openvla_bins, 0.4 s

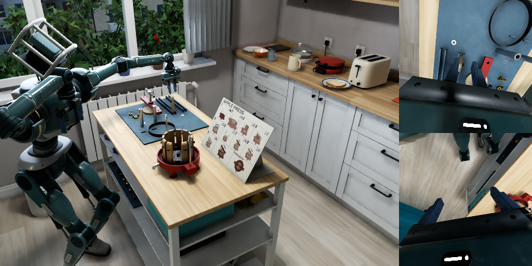R -528 -39 1383, 0 87 49, 26 -47 84, 110. L -174 -274 2140, 10 93 35, -85 26 -45, 28. Base. Camera 1000, -1 -87 -49

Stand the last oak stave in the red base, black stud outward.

128 128 128 128 128 128 255 123 139 157 127 130 129 65 128 128 128
